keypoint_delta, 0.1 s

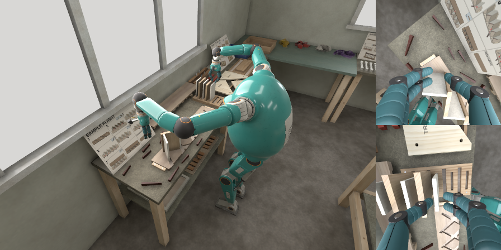R 213 849 1557, 0 100 0, 84 0 -54, 19, tips 0 -19 145, 12 17 146, -12 17 146. L -241 812 866, 0 100 -1, -38 1 92, 22, tips 0 20 145, 12 -19 146, -12 -19 146. Base. Camera 1064, 0 65 76, 100 1 0

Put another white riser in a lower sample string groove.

R495503505496499501505499499t500500500i500500500m500500500 L500500500498500504502500496t500500500i500500500m500500500
